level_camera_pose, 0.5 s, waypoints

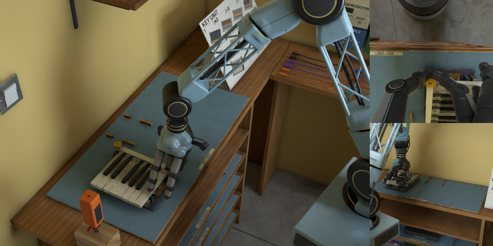R -25 1144 1064, 0 100 -1, -49 -1 -87, 0, tips 0 -13 175, 30 110 168, 0 7 178, -30 110 168. Camera 1223, 0 67 75, 100 0 0
R494786516500600499451499413000t500500500i500500500m500500500r500500500

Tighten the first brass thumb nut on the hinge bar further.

R489786519500600499451499413000t500522489i500491505m500467480r500490506
